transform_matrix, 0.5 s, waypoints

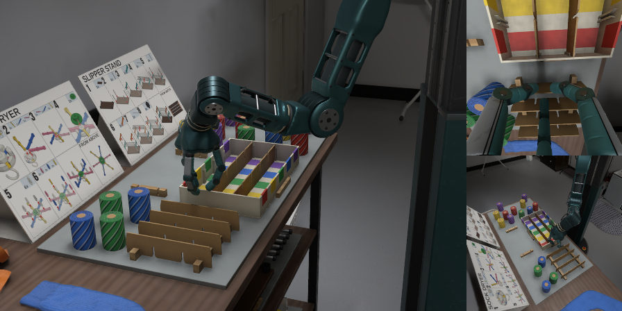R 472 103 104, -1 0 -100, -62 79 0, 24, tips 0 -20 153, 17 10 152, -18 10 152. Base. Camera 341 1418 729, 4 -92 -39, -100 -3 -2
matrix: -0.787 -0.617 -0.008 0.472 -0.617 0.787 -0.003 0.103 0.008 0.002 -1.000 0.104; gripper: 0.024; thumb: 0.000 -0.020 0.153; index: 0.017 0.010 0.152; middle: -0.018 0.010 0.152
base: 0.000 0.000 0.000

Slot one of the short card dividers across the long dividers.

matrix: -0.760 -0.650 -0.001 0.477 -0.650 0.760 0.002 0.125 -0.001 0.002 -1.000 0.104; thumb: 0.000 -0.020 0.152; middle: -0.017 0.010 0.153
